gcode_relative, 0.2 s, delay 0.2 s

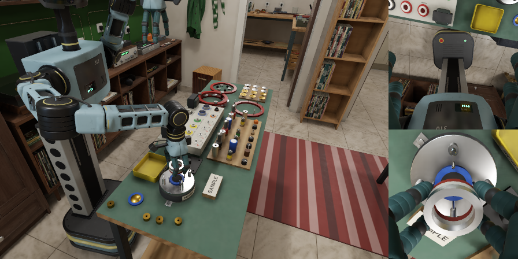R 542 -238 117, 0 0 -100, -58 82 -1, 39, tips 19 -27 131, 19 28 131, -19 28 131, -19 -27 131. L 412 0 510, 0 0 -100, 0 -100 0, 112, tips 19 66 131, 19 -66 131, -19 -66 131, -19 66 131. Base. Camera 702 -811 680, -14 82 -56, 98 19 3

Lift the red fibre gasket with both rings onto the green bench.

T1 G91 G1 X-0.7 Y-2.8 Z4.5 A0.0 B0.0 C-1.0 S23.6
